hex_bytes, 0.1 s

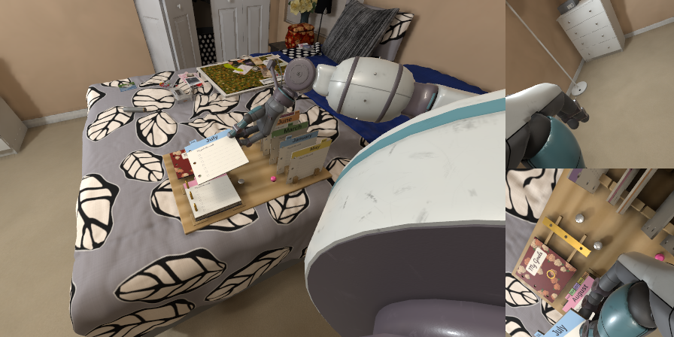R -56 413 554, -88 24 -41, 16 96 23, 0, tips 21 49 153, 33 67 154, 9 67 154. L -712 223 -62, 0 100 0, 87 0 -50, 119, tips 22 14 152, 30 -130 154, 6 -130 154. Base. Head -60 45. Camera 1297, 0 71 71, 100 0 0

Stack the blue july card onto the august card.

7F08BD8997EF7EF83EFFF800800800800800800800800800800800800800800800000800800800800800800800800800800800800800800
